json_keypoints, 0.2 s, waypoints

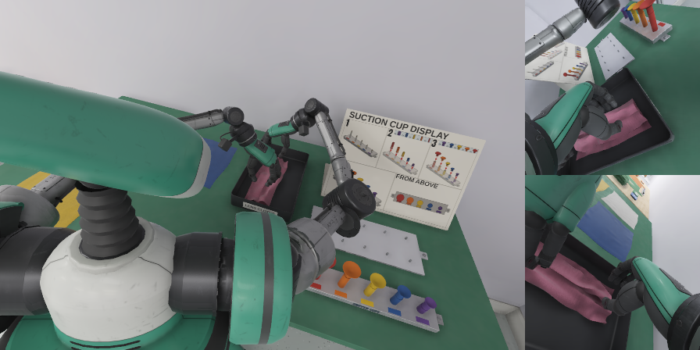R 613 -294 70, 0 1 -100, 32 95 1, 36, tips 15 22 124, 21 72 125, 4 73 125, -13 73 122, -28 75 109. L 461 -242 74, 0 -3 -100, 32 95 -3, 29, tips 15 -26 124, 21 -69 125, 4 -71 125, -12 -73 122, -27 -75 110. Base. Camera -119 -159 619, 74 -11 -67, -4 -99 11
{"right": {"points": [613.7, -295.3, 189.9, 604.6, -320.2, 69.6, 622.4, -267.6, 70.2], "thumb": [15.1, 21.6, 124.4], "index": [20.8, 72.0, 125.2], "middle": [4.1, 72.6, 125.0], "ring": [-12.8, 73.0, 121.7], "little": [-27.6, 75.2, 109.4]}, "left": {"points": [461.3, -238.1, 193.6, 468.7, -218.3, 72.9, 453.0, -265.2, 74.4], "thumb": [15.5, -25.7, 123.5], "index": [21.1, -69.1, 124.8], "middle": [3.9, -71.1, 125.1], "ring": [-12.4, -72.9, 122.0], "little": [-27.2, -75.1, 109.6]}, "base": [0.0, 0.0, 0.000]}

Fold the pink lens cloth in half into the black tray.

{"right": {"points": [613.8, -295.7, 189.1, 604.7, -320.6, 68.8, 622.5, -268.1, 69.4], "thumb": [14.3, 21.5, 124.2], "index": [20.8, 71.8, 125.5], "middle": [4.1, 72.5, 125.1], "ring": [-12.7, 73.3, 121.7], "little": [-27.5, 74.7, 108.7]}, "left": {"points": [461.6, -237.8, 193.2, 469.7, -215.1, 72.3, 452.3, -268.4, 74.1], "thumb": [15.4, -21.0, 124.0], "index": [21.1, -72.3, 125.5], "middle": [3.9, -71.9, 125.4], "ring": [-12.5, -73.5, 121.9], "little": [-27.1, -74.9, 109.6]}, "base": [0.4, -0.2, 0.000]}
